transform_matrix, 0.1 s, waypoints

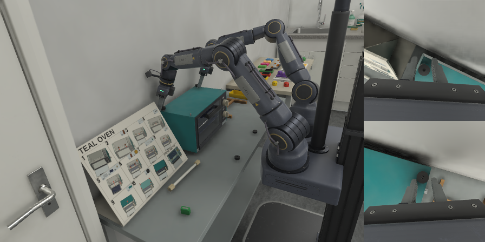R 616 -184 193, 33 13 -94, 36 -93 0, 29. L 641 169 193, 32 12 -94, 36 -93 0, 29. Base. Camera -62 1040 667, 50 -74 -45, -85 -52 -9
right matrix: 0.874 0.360 0.327 0.616 0.337 -0.933 0.127 -0.184 0.350 -0.001 -0.937 0.193; gripper: 0.029
left matrix: 0.879 0.358 0.316 0.641 0.335 -0.934 0.124 0.169 0.339 -0.003 -0.941 0.193; gripper: 0.029
base: 0.000 0.000 0.000

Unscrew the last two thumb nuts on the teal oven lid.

right matrix: 0.873 0.361 0.327 0.639 0.339 -0.932 0.124 -0.167 0.350 0.003 -0.937 0.193
left matrix: 0.878 0.357 0.318 0.619 0.335 -0.934 0.125 0.152 0.342 -0.003 -0.940 0.194
